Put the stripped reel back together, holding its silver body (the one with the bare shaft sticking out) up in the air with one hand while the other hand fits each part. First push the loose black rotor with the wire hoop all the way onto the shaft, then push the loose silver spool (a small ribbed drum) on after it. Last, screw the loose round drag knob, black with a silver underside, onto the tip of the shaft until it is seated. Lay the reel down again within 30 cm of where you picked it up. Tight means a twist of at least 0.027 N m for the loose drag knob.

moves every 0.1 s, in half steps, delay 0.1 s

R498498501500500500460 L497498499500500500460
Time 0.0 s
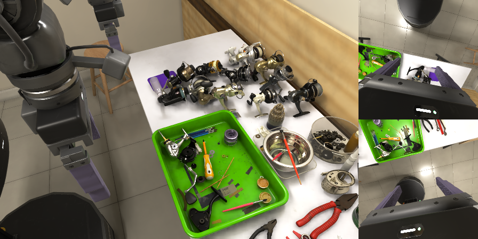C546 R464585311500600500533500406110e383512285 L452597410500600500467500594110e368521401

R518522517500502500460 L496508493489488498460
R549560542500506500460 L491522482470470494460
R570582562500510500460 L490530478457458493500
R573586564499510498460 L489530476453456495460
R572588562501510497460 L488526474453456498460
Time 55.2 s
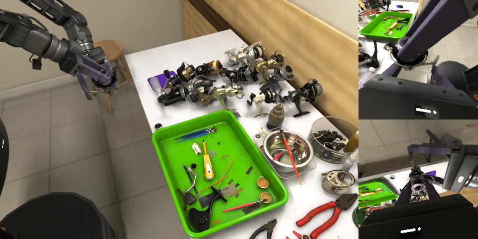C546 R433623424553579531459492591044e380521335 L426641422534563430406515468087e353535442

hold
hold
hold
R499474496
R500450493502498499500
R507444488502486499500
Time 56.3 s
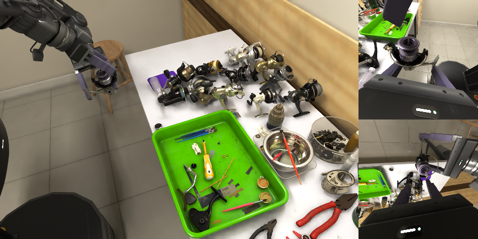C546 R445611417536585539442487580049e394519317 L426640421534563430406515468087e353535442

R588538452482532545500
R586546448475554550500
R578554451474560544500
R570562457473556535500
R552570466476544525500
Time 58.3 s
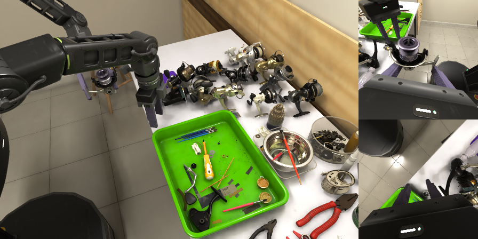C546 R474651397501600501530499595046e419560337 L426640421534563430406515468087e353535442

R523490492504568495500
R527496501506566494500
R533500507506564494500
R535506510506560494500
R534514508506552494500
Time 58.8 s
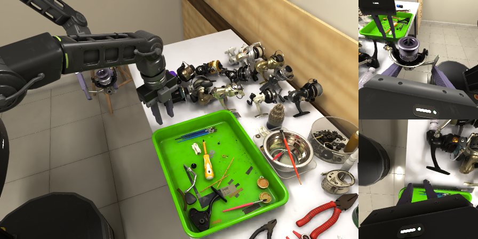C546 R482650397506600503581493559035e419559337 L426640422534563430406515468087e353534442

R532520508506540494500
R525528505504526495500
R517534503502514496500
R510536501503506498500
R503532498502502499500
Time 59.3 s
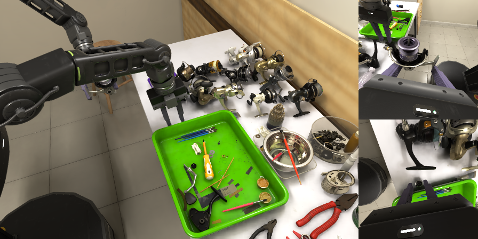C546 R489658400511599504593488534035e419571342 L426640422534563430406515468087e353534442

R499526498
R499520498
hold
R498500497
hold
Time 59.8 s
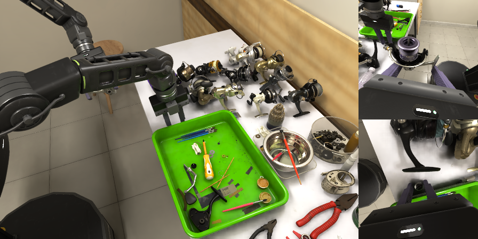C546 R490664400511599504594488533035e420576342 L426640422534563430406515468087e353534442

hold
R499498498500500500497
hold
hold
R498498497502500499497
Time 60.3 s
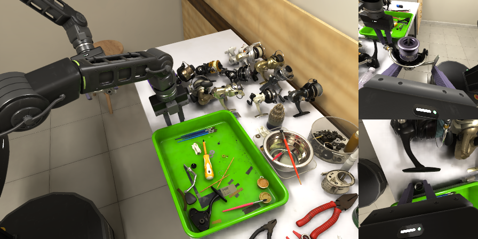C546 R490664400511599504594488533032e420577342 L426640422534563430406515468087e353534442

hold
R498498497500500500497
hold
R498498497500500500497
hold
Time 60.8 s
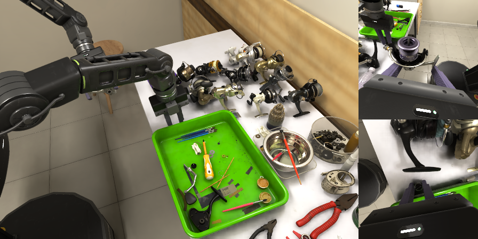C546 R489664400511599504594488533026e420576342 L426640422534563430406515468087e353534442

hold
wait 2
R483494499
R467492500
R461494499
R459498496
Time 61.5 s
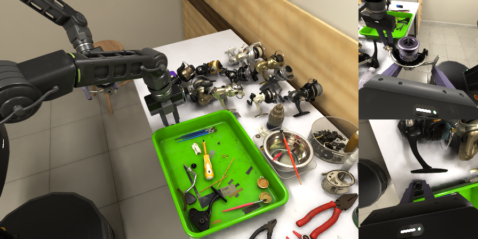C546 R485663400512599504594488533026e419570342 L426640422534563430406515468087e353534442

R461500495
R465502494
R479502497
hold
hold
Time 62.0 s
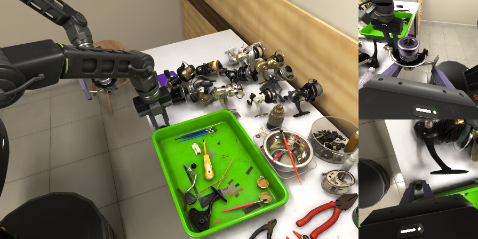C546 R477664400512599504594488533026e417560341 L426640422534563430406515468087e353535442

hold
R498498497
R498498497500500500509
hold
hold
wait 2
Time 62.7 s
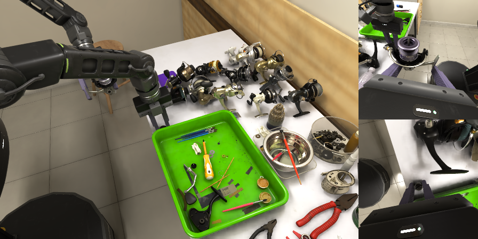C546 R477664399511599504594488533034e417560341 L426640422534563430406515468087e353534442

hold
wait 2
R499498496499500506500
R501498494496500512500
R500498493495500515500
R498496494495500515500
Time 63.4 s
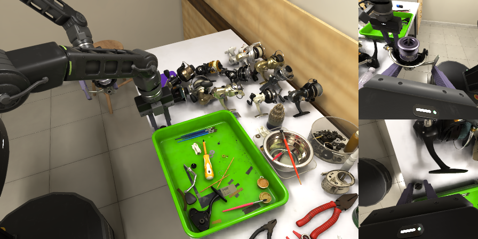C546 R477664399507600502594493533035e418564341 L426640422534563430406515468087e353534442

R498498494
R498500497499500503500
R498498497
hold
R499498498500500500465
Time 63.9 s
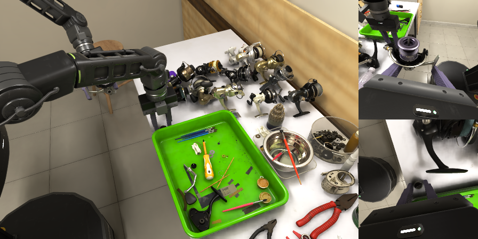C546 R477664398500600500594500533035e419570342 L426640422534563430406515468087e353534442

hold
hold
R498498497
hold
hold
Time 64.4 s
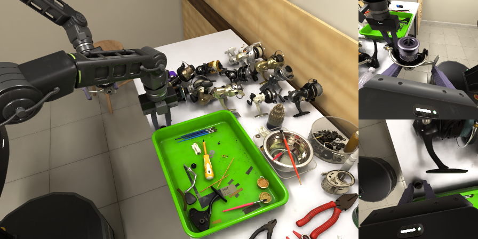C546 R477664398500600500594500533027e419571342 L426640422534563430406515468087e353534442

hold
hold
R495460496500494500500
R489422495500486500500
R477404498502476499500
R467402505502466499500
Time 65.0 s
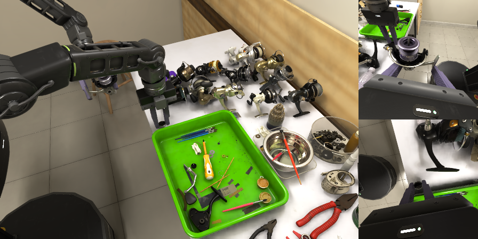C546 R477655398500600500593500538025e418564340 L427640422534563430406515468087e353534442

R458398513502452499500
R445398522502438499500
R433404530503426498500e466440492
R424412541505416497500e465448494
R419422544504408495500
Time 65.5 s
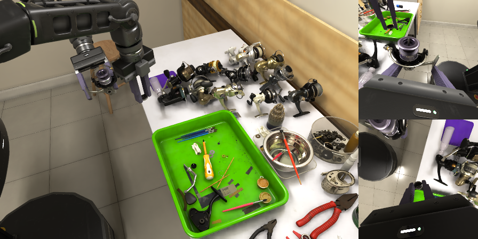C546 R464628404502600503562496579025e411544336 L426640422534563430406515468087e353535442

R416432543503406493500
R418448542504414492500
R422464542506426494500
R433480537504442495500
R443496530502460496500
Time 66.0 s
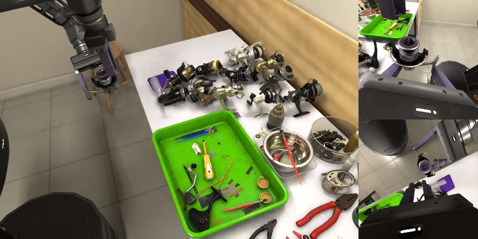C546 R442612416503600509484492598025e404534334 L426640422534563430406515468087e353535442

R455508523502478499500
R467514515
R483510507500498500500
hold
R499498498
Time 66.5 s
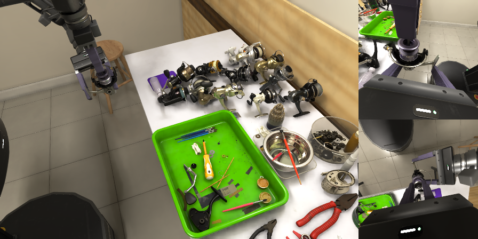C546 R431614422503599510464491593025e401534336 L426640422534563430406515468087e353535442

hold
hold
R499502496
R499504496
R501506497
R501508497
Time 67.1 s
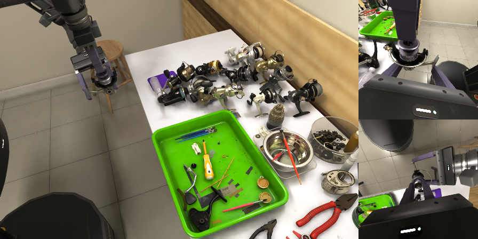C546 R431614422503599510464491593025e401534336 L426640422534563430406515468087e353535442

R501510497
R499510498
R499506498
hold
hold
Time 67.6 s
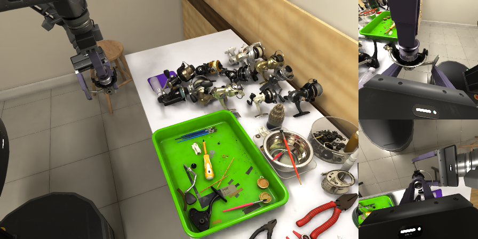C546 R431617423503599510464492593025e402535337 L426640422534563430406515468087e353535442

R498502497502500499508
R499504498
R499504498500500500500
R499504498500504500500
R499502498501526502500
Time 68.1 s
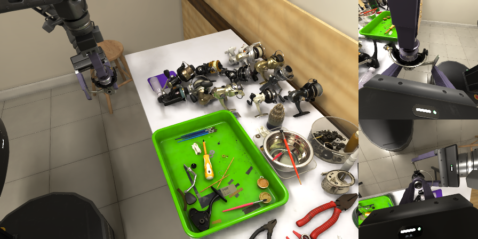C546 R431618423503599510464491593026e402535337 L426640422534563430406515468087e353535442

R498498497502552506500
R499498498504578509500
R499498498502598511500
R499498498502608511500
R499500498504610509500
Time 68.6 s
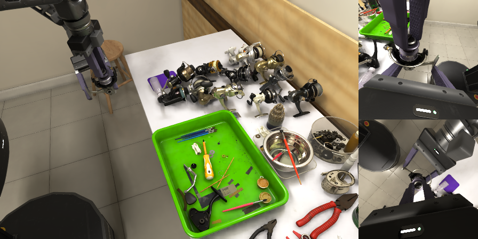C546 R431619423503599510531489594026e399534338 L426640422534563430406515468087e353534442

R498500497503608512500
R498498497503608512500
R499498498502608511500
R499500498502608511500
R498500497505610511500
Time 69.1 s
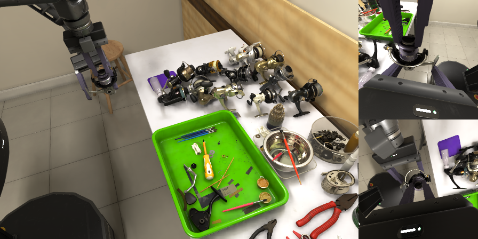C546 R432619423503599510598495520026e394532341 L426640422534563430406515468087e353535442

R499498496505608511500e476496514
R499498496503608512500
R499498498502608511500
R499500498502608511500
R498500497503610512500
